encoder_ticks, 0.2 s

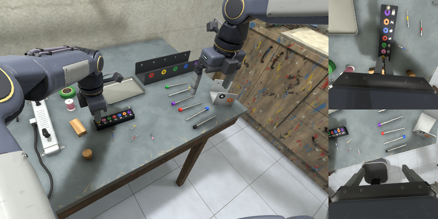R joints -11 25 -1 90 -21 70 18, 482 -189 231, 0 0 -100, 0 -100 0, 110. L joints 5 64 23 62 -45 67 -54, 617 137 50, 0 0 -100, -99 -13 0, 5. Torso joints 475. Camera 165 147 554, 60 -36 -72, -39 -91 14
1922,2333,2037,3071,1813,2844,2255,110,2102,2776,2315,2752,1531,2809,1438,5,475

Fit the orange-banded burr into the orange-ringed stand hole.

1922,2333,2037,3071,1813,2844,2255,110,2100,2767,2317,2751,1535,2819,1436,0,475
